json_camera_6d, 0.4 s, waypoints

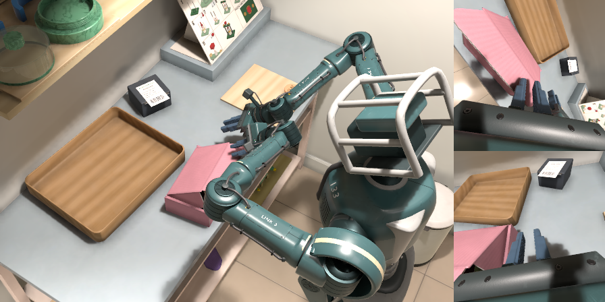R -1 -82 1749, -79 20 58, 28 -72 64, 18. L 27 -3 1599, -67 21 72, -14 -98 15, 14. Base. Camera 2290, 1 -63 -77
{"right": {"position": [-0.001, -0.082, 1.749], "rotation": [-0.542, -0.668, -0.509, 0.283, -0.716, 0.638], "gripper": 0.018}, "left": {"position": [0.027, -0.003, 1.599], "rotation": [-0.732, -0.002, -0.682, -0.139, -0.979, 0.152], "gripper": 0.014}, "base": [0.000, 0.000, 0.000]}

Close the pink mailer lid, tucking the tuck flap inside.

{"right": {"position": [-0.056, -0.081, 1.737], "rotation": [-0.785, -0.564, -0.255, 0.315, -0.718, 0.620], "gripper": 0.013}, "left": {"position": [0.026, -0.002, 1.599], "rotation": [-0.732, -0.001, -0.681, -0.139, -0.979, 0.151], "gripper": 0.014}, "base": [0.000, 0.000, 0.000]}
